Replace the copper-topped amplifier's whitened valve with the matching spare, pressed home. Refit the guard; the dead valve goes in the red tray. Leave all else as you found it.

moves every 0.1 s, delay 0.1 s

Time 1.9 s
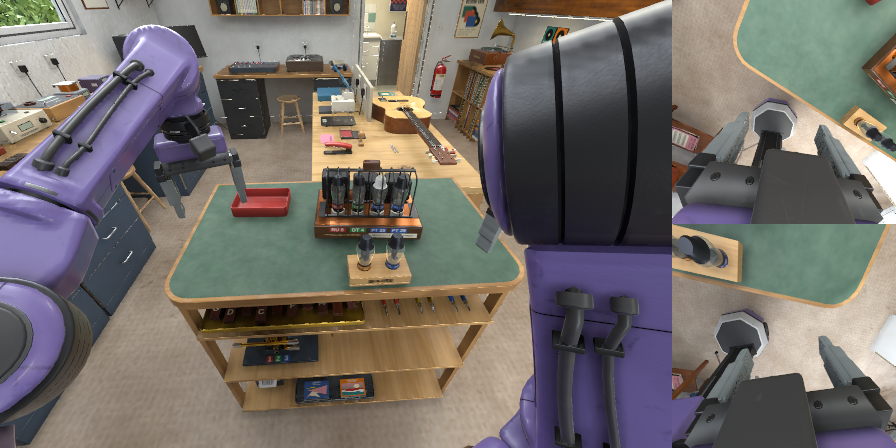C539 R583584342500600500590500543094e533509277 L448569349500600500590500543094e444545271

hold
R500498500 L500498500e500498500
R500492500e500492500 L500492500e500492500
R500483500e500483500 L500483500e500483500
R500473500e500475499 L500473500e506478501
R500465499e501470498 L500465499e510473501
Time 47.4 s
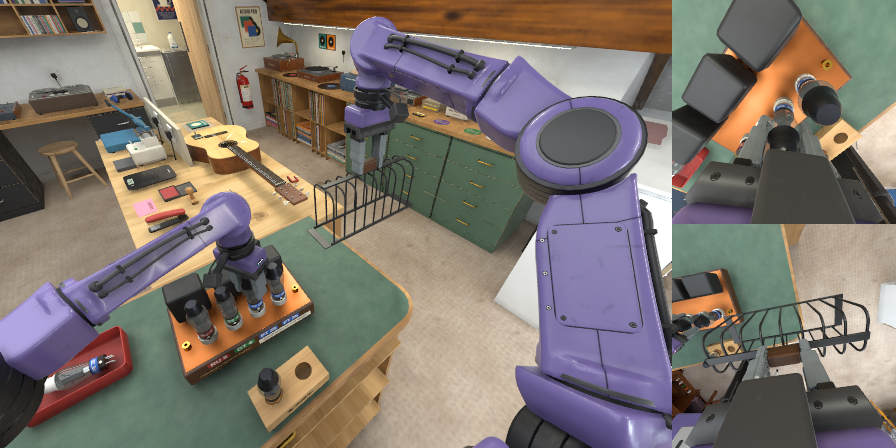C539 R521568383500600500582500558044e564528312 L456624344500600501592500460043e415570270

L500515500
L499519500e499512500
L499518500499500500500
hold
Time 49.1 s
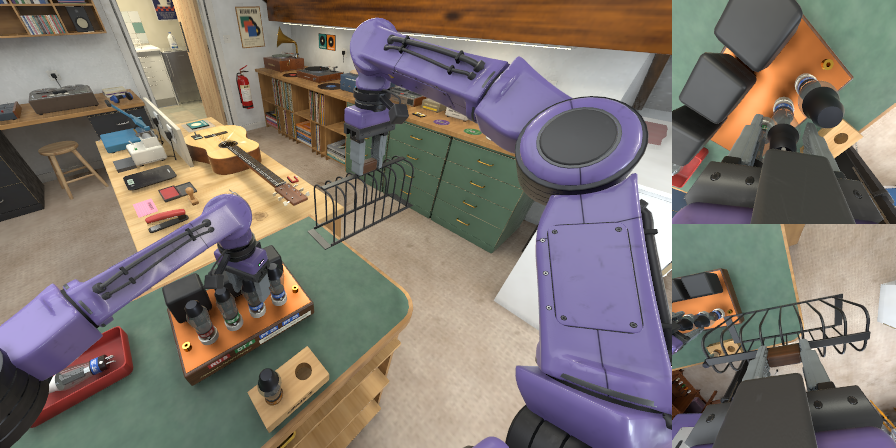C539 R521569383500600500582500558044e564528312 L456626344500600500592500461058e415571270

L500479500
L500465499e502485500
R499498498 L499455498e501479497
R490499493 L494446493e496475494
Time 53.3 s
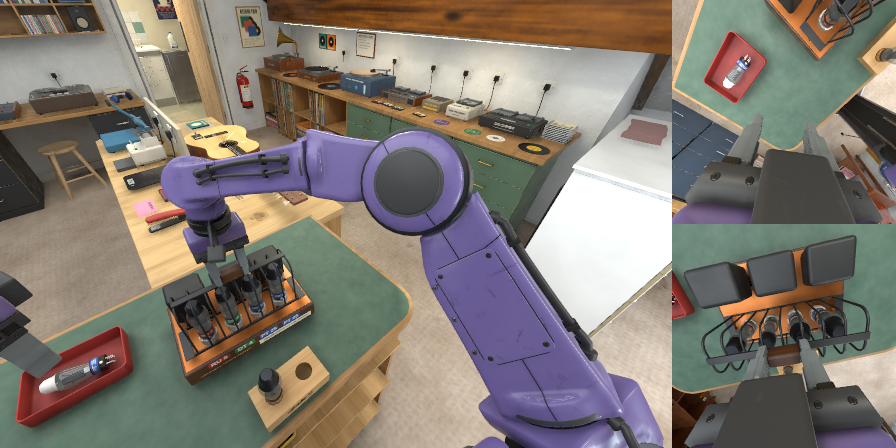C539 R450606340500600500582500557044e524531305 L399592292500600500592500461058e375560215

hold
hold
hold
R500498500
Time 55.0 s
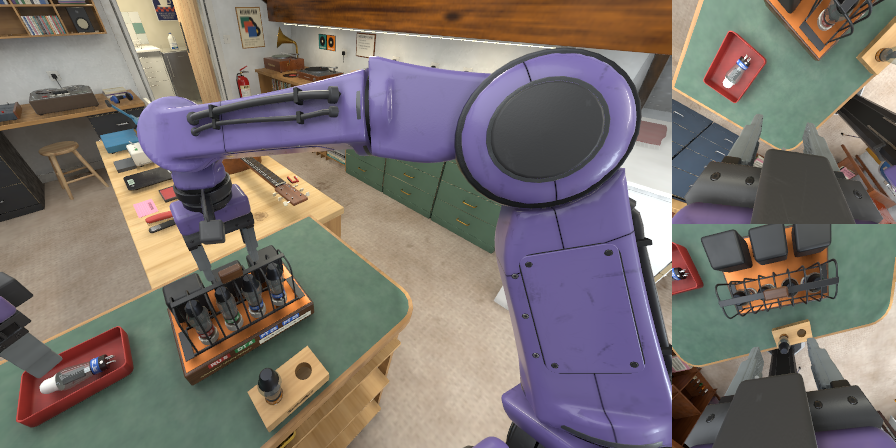C539 R460583325500600500582500557064e538516295 L399592292500600500592500461058e375560215

hold
hold
hold
hold
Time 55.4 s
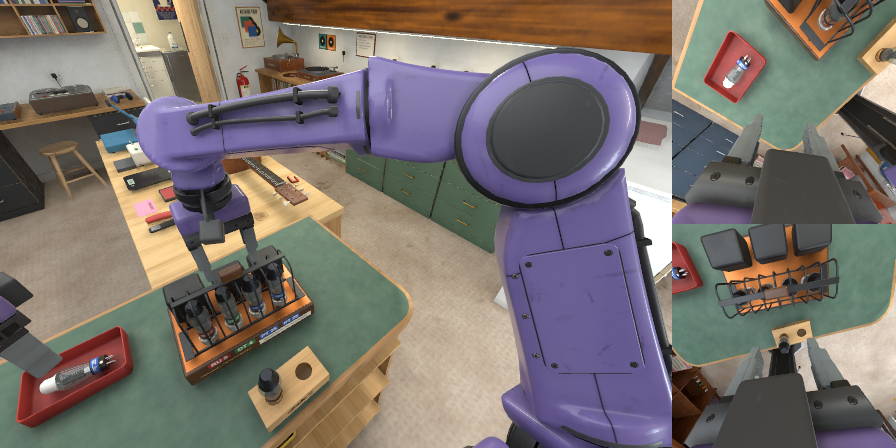C539 R460583325500600500582500557064e538516295 L399592292500600500592500461058e375560215

hold
hold
hold
hold
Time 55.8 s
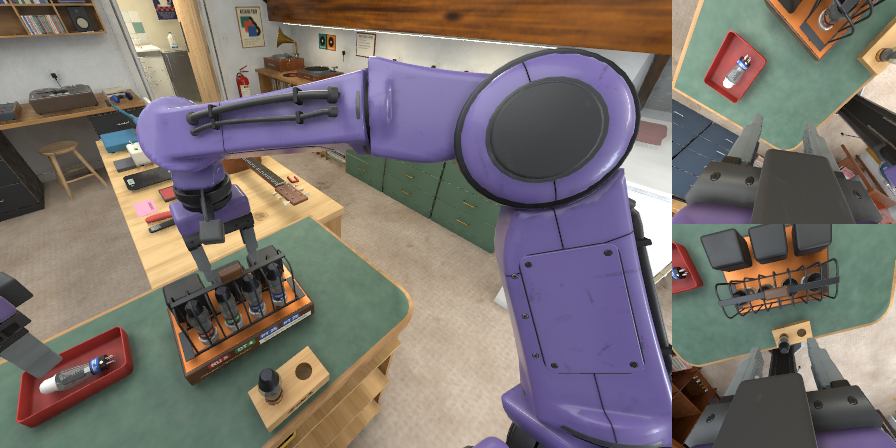C539 R460583325500600500582500557064e538516295 L399592292500600500592500461058e375560215

hold
hold
hold
hold
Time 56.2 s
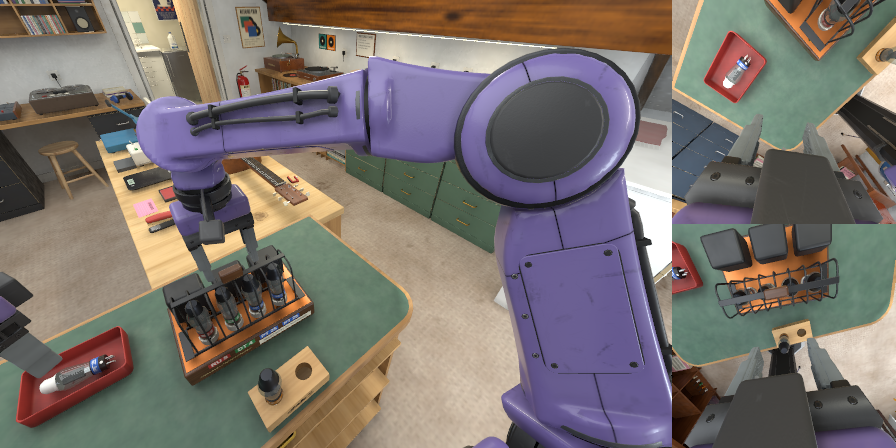C539 R460583325500600500582500557064e538516295 L399592292500600500592500461058e375560215

done
